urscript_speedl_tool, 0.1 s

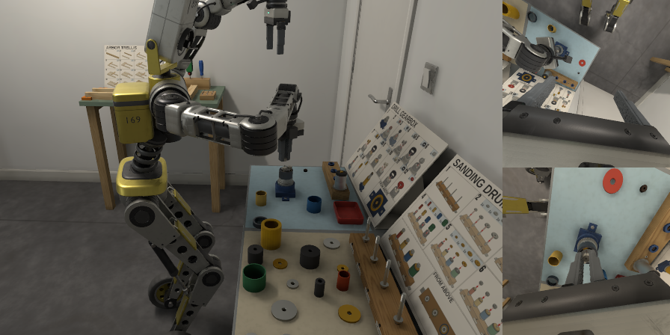R 111 485 1103, 0 100 0, 88 0 48, 12. L 78 161 1252, 0 100 0, -23 0 97, 110. Base. Camera 613, 0 43 90, 100 0 0

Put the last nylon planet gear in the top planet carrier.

speedl(in_tool([-0.006, 0.002, 0.029, 0.00, 0.00, 0.00]), a=5) # right
rq_move(255) # right
speedl(in_tool([0.000, 0.000, 0.000, 0.00, 0.00, 0.00]), a=5) # left
rq_move(0) # left
set_base([0.000, 0.000, 0.00])
